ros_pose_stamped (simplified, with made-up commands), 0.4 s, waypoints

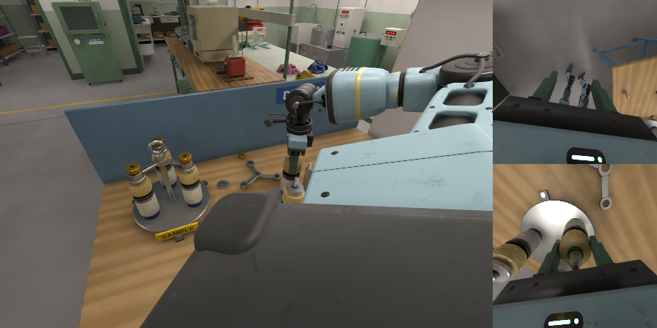R 214 -633 155, 0 1 -100, 28 -96 -1, 53. L 398 253 317, 0 1 -100, 31 -95 -1, 64. Base. Head -66 38. Camera 124 -79 577, 32 -72 -61, -91 -41 0
right_pose: {position: {x: 0.2143, y: -0.6325, z: 0.1550}, orientation: {x: -0.990, y: -0.139, z: 0.000, w: 0.003}}
right_gripper: {position: 0.0534}
left_pose: {position: {x: 0.3979, y: 0.2527, z: 0.3168}, orientation: {x: -0.988, y: -0.156, z: -0.001, w: 0.003}}
left_gripper: {position: 0.0636}
base: {forward: 0.0000, left: 0.0000, turn_left: 0.000}
head: {pan: -1.149, tilt: 0.660}

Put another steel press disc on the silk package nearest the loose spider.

right_pose: {position: {x: 0.2141, y: -0.6320, z: 0.1555}, orientation: {x: -0.990, y: -0.139, z: 0.000, w: 0.003}}
right_gripper: {position: 0.0695}
left_pose: {position: {x: 0.3978, y: 0.2529, z: 0.3168}, orientation: {x: -0.988, y: -0.156, z: -0.001, w: 0.003}}
base: {forward: 0.0000, left: 0.0001, turn_left: 0.000}
